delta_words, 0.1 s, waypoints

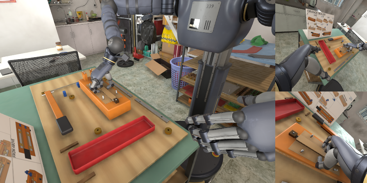R -173 374 591, 0 100 0, -78 0 -62, 22, tips 16 21 106, 17 73 107, 7 44 74, -10 40 66, -22 39 60. L 148 186 213, -19 57 80, 92 -18 34, 96, tips 15 12 123, 21 -106 124, 4 -106 125, -13 -107 122, -28 -104 102. Base. Camera 441, -2 54 84, 100 3 0

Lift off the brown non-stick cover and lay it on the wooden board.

R right 0 tipaway 0 close 8t501505500i501494501m500500500r500500499l500500500 L left 1 B500500500
